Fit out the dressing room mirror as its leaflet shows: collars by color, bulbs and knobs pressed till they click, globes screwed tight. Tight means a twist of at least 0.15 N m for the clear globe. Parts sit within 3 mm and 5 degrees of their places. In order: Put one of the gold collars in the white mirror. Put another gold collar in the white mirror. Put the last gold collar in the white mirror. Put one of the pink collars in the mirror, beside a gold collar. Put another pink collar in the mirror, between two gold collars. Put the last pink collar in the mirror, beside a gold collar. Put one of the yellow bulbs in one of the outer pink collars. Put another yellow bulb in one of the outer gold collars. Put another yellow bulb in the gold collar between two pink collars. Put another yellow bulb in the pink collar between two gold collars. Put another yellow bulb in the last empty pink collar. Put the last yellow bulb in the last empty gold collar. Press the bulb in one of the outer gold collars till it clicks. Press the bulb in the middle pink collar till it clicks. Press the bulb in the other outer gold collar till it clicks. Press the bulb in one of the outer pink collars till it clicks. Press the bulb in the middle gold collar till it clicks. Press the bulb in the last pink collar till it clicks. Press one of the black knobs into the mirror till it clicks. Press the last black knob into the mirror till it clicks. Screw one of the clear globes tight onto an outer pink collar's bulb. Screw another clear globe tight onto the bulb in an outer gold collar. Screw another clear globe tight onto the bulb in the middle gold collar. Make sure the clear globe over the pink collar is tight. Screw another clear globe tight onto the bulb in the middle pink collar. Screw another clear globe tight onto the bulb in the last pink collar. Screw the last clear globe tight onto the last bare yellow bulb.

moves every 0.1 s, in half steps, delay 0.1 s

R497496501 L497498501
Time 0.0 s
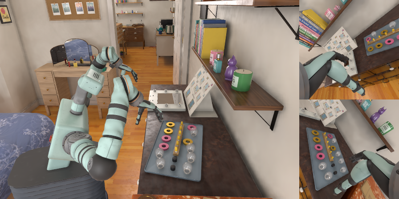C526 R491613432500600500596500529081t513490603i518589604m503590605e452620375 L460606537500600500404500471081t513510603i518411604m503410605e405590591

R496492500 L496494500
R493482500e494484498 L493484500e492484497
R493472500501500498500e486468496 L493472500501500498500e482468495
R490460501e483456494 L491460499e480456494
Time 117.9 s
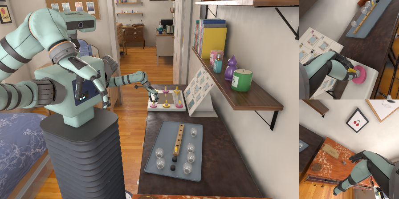C526 R456555366500600500588500452081t513490603i518589604m503590605e375552365 L498661579503600499412503547015t512474605i518447606m503447606e406630597

L500472500t501513500i500487500m500487500
L500456496t501509499
L513448468500502500500t500504499
L529450433500508500500
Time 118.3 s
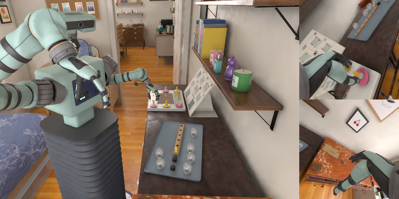C526 R456555366500600500588500452081t513490603i518589604m503590605e375552365 L499655577503600499412503547042t513488605i518433606m503433606e407627600

L542470404500514500500e587508520
L551490386500518500500e608522505
L553502380500522500500e618524494
L550504377500524500500e621522482
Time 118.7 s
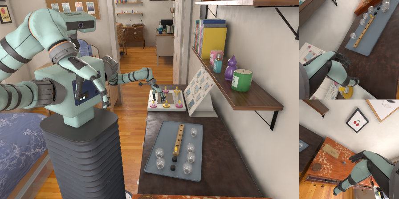C526 R456555366500600500588500452081t513490603i518589604m503590605e375552365 L508650555503600500417502556043t513488604i518433606m503433606e425627604

L543506376498526499500e620522468
L540506374498526499500e617522454
L534506372499528502500e611522441
L529506372499530502500e603522428
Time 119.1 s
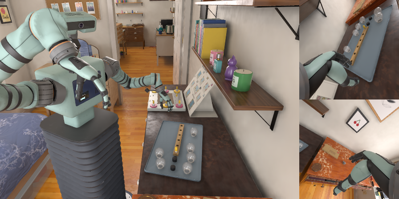C526 R456555366500600500588500452081t513490603i518589604m503590605e376552365 L518652528502600500430501571043t513488604i518432606m503433606e452632598

L525506371498528499500e593522417
L522506369498528499500e583522406
L516506368497528501500e574520398
L511506367497528501500e563514393
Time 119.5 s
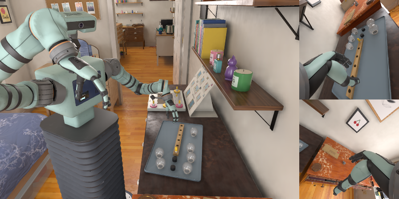C526 R456555366500600500588500452081t513490603i518589604m503590605e375552365 L524654499501600500446500584043t513488604i518432606m503433606e473636580

L507508367500526500500e552510388
L501506368500524500500e541506386
L498508376498520499500
L499510390498516499500
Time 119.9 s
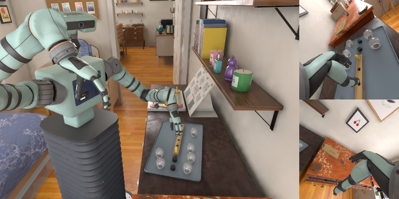C526 R456555366500600500588500452081t513490603i518589604m503590605e375552365 L525657470500600501463499593043t513488604i518432606m503433606e486638556

L499510419498512499500
L499508450498508499500
L498504477
hold
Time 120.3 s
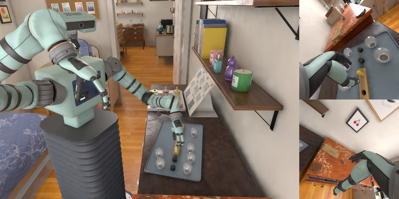C526 R456555366500600500588500452081t513490603i518589604m503590605e375552365 L526659455500600501470499595043t513488604i518432606m503433606e489636540

hold
hold
L499512502t500496500i500503500m500504500
L499526502t500494500i500505500m500506500
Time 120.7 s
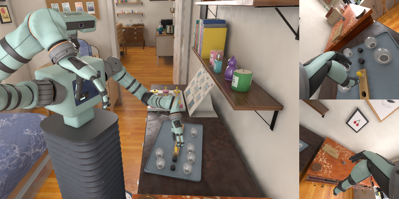C526 R456555366500600500588500452081t513490603i518589604m503590605e375552365 L526660454500600500470500595043t513488604i518432606m503433606e489637539

L499532502i500505500
L498530503t500495500i500506500m500506500
L498524503t500496500i500506500m500506500
L499516502t500496500i500506500m500506500
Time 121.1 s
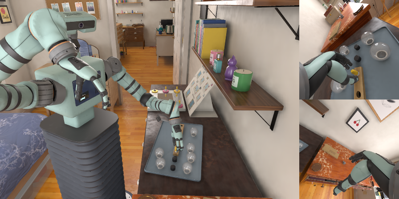C526 R456555366500600500588500452081t513490603i518589604m503590605e375552365 L526667455500600501470499595031t513482604i518439606m503440606e487639540

L499506502t500496500i500506500m500506500
Lt500496500i500506500m500506500
Lt500496500i500506500m500506500
Lt500496500i500507500m500506500
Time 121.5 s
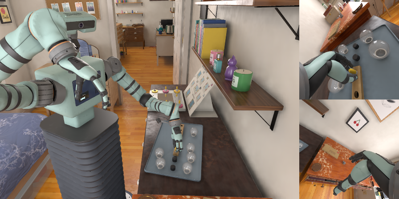C526 R456555366500600500588500452081t513490603i518589604m503590605e375552365 L526669454500600500470500595019t513478605i518446606m503447606e486640540

Lt500496500i500507500m500506500
Lt500495500i500507499m500506499
L499498502t500495500i500507499m500506499
Lt500495500m500505500
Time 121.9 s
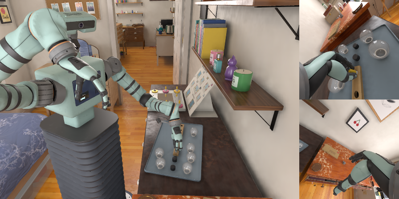C526 R456555366500600500588500452081t513490603i518589604m503590605e375552365 L526669455500600500470500595009t513474605i518453606m503453606e486640540

Lt500496499i499503499m500501499
Lt500495498
hold
hold
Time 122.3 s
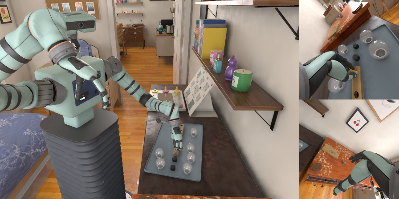C526 R456555366500600500588500452081t513490603i518589604m503590605e375552365 L526669454500600501470500595006t513473605i518454606m503455605e486640540

L499486502i500504499
L498472503
L500460504i500504498m500502499
L499448509e512490500
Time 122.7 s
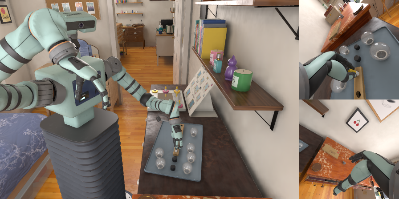C526 R456555366500600500588500452081t513490603i518589604m503590605e375552365 L525665455500600500470500595006t513473604i518454606m503455605e487639540

L496432528499492502500
L492422557499484502500t501495499
L488434590500480500500
L486458615500476500500
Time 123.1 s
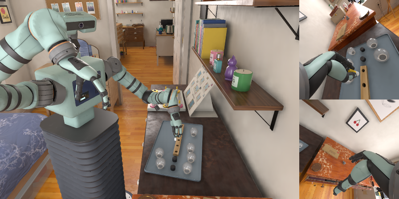C526 R456555366500600500588500452081t513490603i518589604m503590605e375552365 L525653461500600500464500593006t513473604i518454605m503455605e490636545

L483478627500472500500e467498604
L483492631501470503500e451500606
L483498631501468503500e442494606
L483498631502468501500e434490603
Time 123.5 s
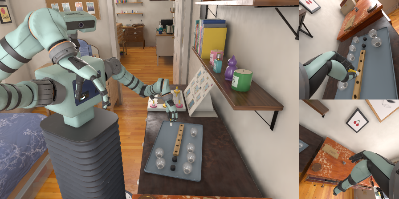C526 R456555366500600500588500452081t513490603i518589604m503590605e375552365 L521647491500600499444501583006t513472604i518454605m503455605e483635568

L483498631502466501500e426486598
L483500631502464501500e418484588
L481500630502462501500e408482577
L483500631502462501500e403482564
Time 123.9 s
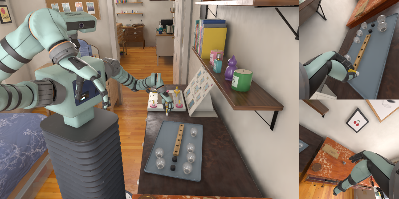C526 R456555366500600500588500452081t513490603i518589604m503590605e375552365 L518647516500600499426501568006t513472604i518454605m503455605e466633589

L483500631502462501500e401484551
L481500630502460501500e401488536
L483500631503460499500e403488526
L483498631503460499500e408488517
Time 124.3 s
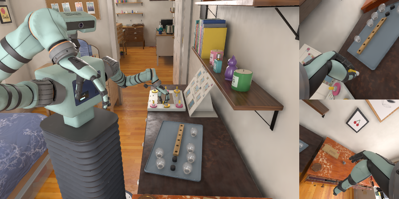C526 R456555366500600500588500452081t513490603i518589604m503590605e375552365 L515647548500600499408501540005t513472604i518454605m503455605e443630601

L483498631502460501500e418488509
L483498631502462501500e429490504
L482500633503462499500e439490499
L482500633503462499500e449490498
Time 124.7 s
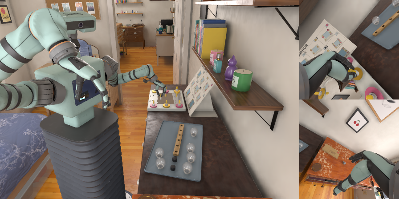C526 R456555366500600500588500452081t513490603i518589604m503590605e375552365 L511647576500600499401500513005t513472604i518454605m503455605e425628603

L483498631502464501500e461490499
L483498631502464501500e469492500
L482498633503464499500e480492502
L482500633503466499500e488490504
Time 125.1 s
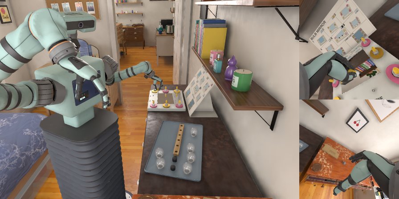C526 R456555366500600500588500452081t513490603i518589604m503590605e375552365 L508647605500600499401500485005t513472604i518454605m503455605e416626603

L483500631503470499500e497492505
L481502630503472499500e506492506
L483510620502474501500e513496506
L486514605502478501500e518498505
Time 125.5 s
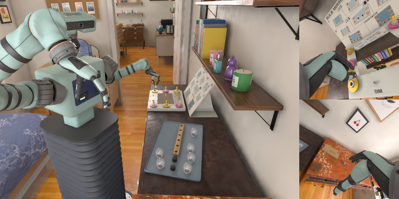C526 R456555366500600500588500452081t513490603i518589604m503590605e375552365 L505647630500600499406500466005t513472604i518454605m503455605e415624605

L489520573503486499500
L491522540503492499500
L496514517
L498504503503498499500
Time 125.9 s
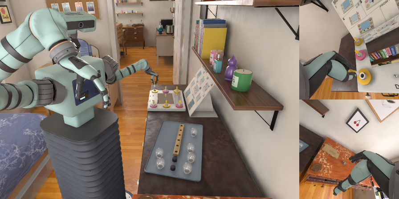C526 R456555366500600500588500452081t513490603i518589604m503590605e375552365 L503652647500600499410500456005t513472604i518454605m503455605e418624605

hold
hold
L500512500501500506500
L503526499501500510500
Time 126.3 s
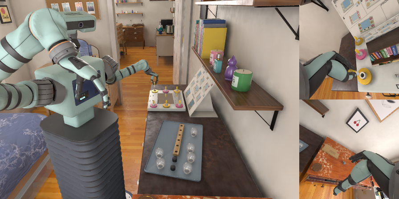C526 R456555366500600500588500452081t513490603i518589604m503590605e375552365 L503653647500600500410500455005t513472604i518454605m503455605e418625605

L503528499499500509500
L501526498
L498520499t500495498m501501500
L498516499
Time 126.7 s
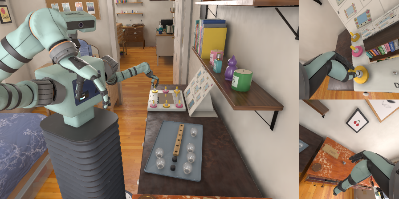C526 R456555366500600500588500452081t513490603i518589604m503590605e375552365 L503660646495600500411495456005t513472604i518454605m503455605e420626604

L498508499
hold
hold
L500498500500498500500t500497500i500502500m500501500
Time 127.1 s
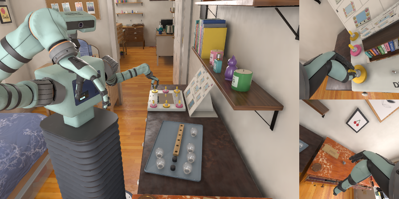C526 R456555366500600500588500452081t513490603i518589604m503590605e375552365 L503662646495600500411495456006t513472604i518454605m504455605e420627604

L500498500500496500500t500499500i500500501m499500500
Lt500501500i500499500m500499500
L497498501500498500500t500502500i500498500m500498500
L497498501500496500500t500503500i500497499m500497500
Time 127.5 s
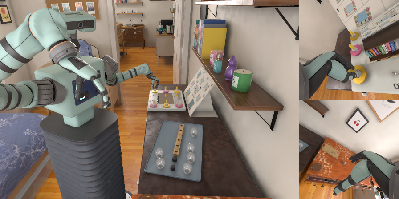C526 R456555366500600500588500452081t513490603i518589604m503590605e375552365 L503662646495600500411495454008t513474604i518453606m503454605e421627603

L499498502500496500500t500503500i500497500m500496500
L500494500t500508500i500489500m500488500
L498486499
L498472499t500504500i500491500m500491500
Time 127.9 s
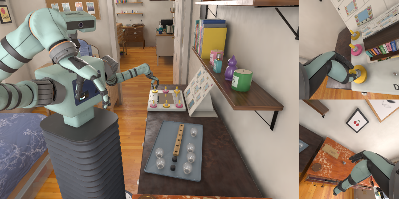C526 R456555366500600500588500452081t513490603i518589604m503590605e375552365 L503661646495600500412495452020t513479604i518447605m503447605e421627603

L498458499
L498452499500500496500
L496454500503502488500
L491466499506504473500e473526476
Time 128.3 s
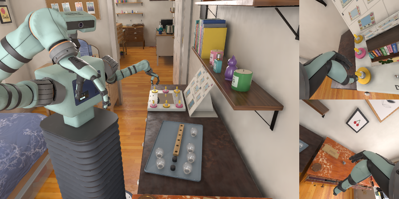C526 R456555366500600500588500452081t513490603i518589604m503590605e375552365 L503654646496600500412497452029t513481604i518440605m503440605e419624606

L489478498508504458500
L487486499508504453500
L485490502508504458500
L489494502504502474500
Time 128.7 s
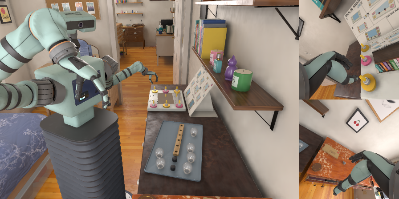C526 R456555366500600500588500452081t513490603i518589604m503590605e375552365 L502648646527596506414526456029t513481604i518440605m503440605e412632598

hold
L500498500501500498500
hold
hold
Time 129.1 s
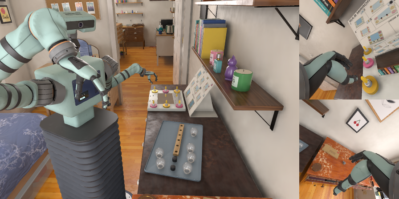C526 R456555366500600500588500452081t513490603i518589604m503590605e375552365 L501648647534594507416533457029t513481604i518440605m503440605e410635594

L498498499t513496500i500491500m500496501
Lt534478494i501471497m500478503
Lt543461481i503450485m500459499
Lt532448467i504453480m500446488
Lt504447461i503467479m500456482
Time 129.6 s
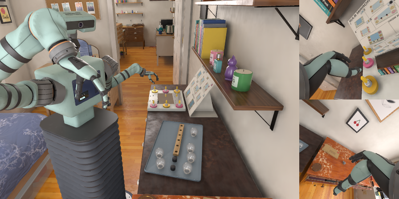C526 R456555366500600500588500452081t513490603i518589604m503590605e375552365 L501648647534594507416533457036t543466601i519414603m503421609e410635594

hold
Lt491483487i500496496m500489491
Lt495498499i497505506m500500499
Lt497512508i492532521m500531514
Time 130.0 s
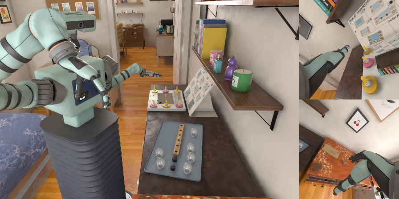C526 R456555366500600500588500452081t513490603i518589604m503590605e375552365 L501648647534594507416533457023t550415563i522382584m503377592e410635594

Lt490524511i492559523m500572504
Lt480535507i496569514m502579475
Lt473536498i499548503m502556459
Lt479528494
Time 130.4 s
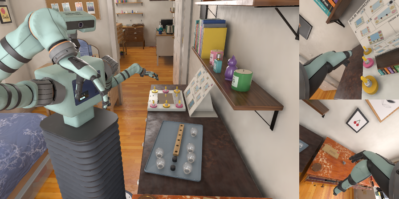C526 R456555366500600500588500452081t513490603i518589604m503590605e375552365 L501648647534594507416533457000t540434574i514432608m503442598e410635594

Li500507498
Lt495507498i500503499m500501495
L500500500500502500500t498502499i500503499
L500510500500514500500t499501499i500502500
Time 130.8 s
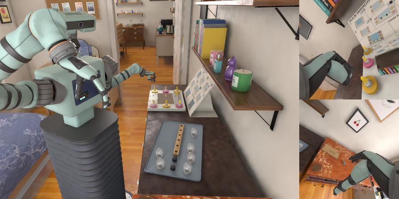C526 R456555366500600500588500452081t513490603i518589604m503590605e375552365 L501648647534594507416533457000t520462568i514457605m505463564e410635594

L497522501500528500500
L496530502500532500500i500501500
L498530503500530500500t499500500
L499522502500520500500
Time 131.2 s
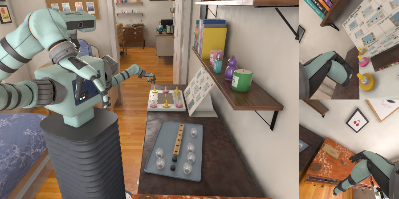C526 R456555366500600500588500452081t513490603i518589604m503590605e375552365 L501653647534594501410533471000t519462567i514459605m505464563e410633595

L497514501
L498514499
L498514499
L498516499500500500500
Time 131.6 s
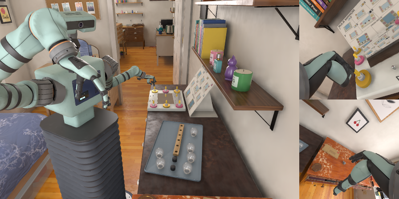C526 R456555366500600500588500452081t513490603i518589604m503590605e375552365 L501657647535594498408534480000t518462567i515460604m505464562e412633596

L500522500i500499500
L501522503
Li500501500
hold
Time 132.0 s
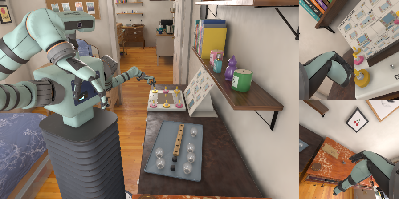C526 R455555365500600500588500452081t513490603i518589604m503590605e375552365 L500658646536593499408535480000t518462567i514458605m505464562e412634595

hold
L503504502
L505490503
L512478503i500503499e505494508
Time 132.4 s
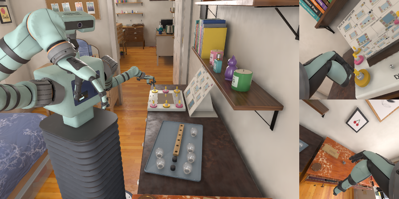C526 R455555365500600500588500452081t513490603i518589604m503590605e375552365 L500658646535594499408534480000t518462568i514458605m505464562e412634595

L520470498i500501500
L544474495
L567484495
L581492495
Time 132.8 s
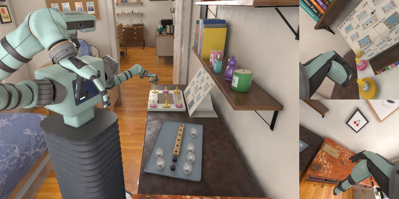C526 R456555366500600500588500452081t513490603i518589604m503590605e375552365 L508653646535594498408534480000t518462568i515460604m505464562e415632598

L583498496
L565508499
L539516499
L518514497
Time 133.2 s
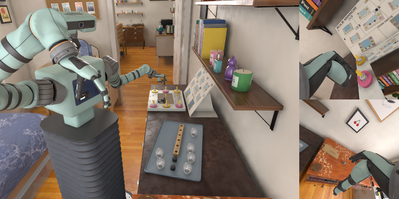C526 R456555366500600500588500452081t513490603i518589604m503590605e375552365 L524655646534594498408533480000t518462568i515461604m505464562e429631601

L504510498
L497510498
L497514501
L497518501i500499500
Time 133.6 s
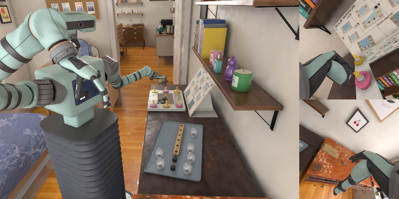C526 R456555366500600500588500452081t513490603i518589604m503590605e375552365 L525657645535594498408534480000t518462568i515460604m505464562e431633600

L497522501
L499522502
Li500499500
hold
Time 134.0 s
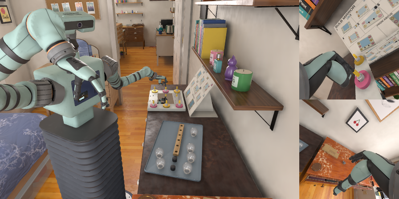C526 R455555365500600500588500452081t513490603i518589604m503590605e375552365 L525658645536593499409535480000t518462568i514459605m505464562e431633600

Li500499500
L503518502i500500501
L503504502e504504498
L503490502i500501500
L511478502i500501500
